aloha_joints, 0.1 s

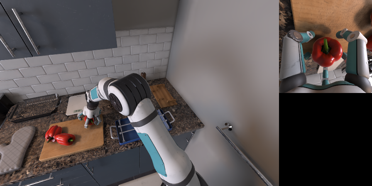R joints -28 39 91 20 35 -37, 620 351 972, 16 30 -94, 62 71 33, 100, tips 0 -58 147, 55 -18 147, 34 47 147, -34 47 147, -55 -18 147. Torso joints 723. Base. Head -16 41. Camera 24 166 1677, 72 -21 -66, -28 -96 0
[-0.484, 0.676, 1.597, 0.350, 0.603, -0.642, 0.63, 0.000, -0.058, 0.147, 0.055, -0.018, 0.147, 0.034, 0.047, 0.147, -0.034, 0.047, 0.147, -0.055, -0.018, 0.147, 0.723, 0.000, 0.000, 0.000, -0.279, 0.722]

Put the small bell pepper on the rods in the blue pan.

[-0.484, 0.676, 1.597, 0.350, 0.603, -0.642, 0.59, 0.000, -0.053, 0.147, 0.050, -0.016, 0.147, 0.031, 0.042, 0.147, -0.031, 0.042, 0.147, -0.050, -0.017, 0.147, 0.723, 0.000, 0.000, 0.000, -0.278, 0.722]
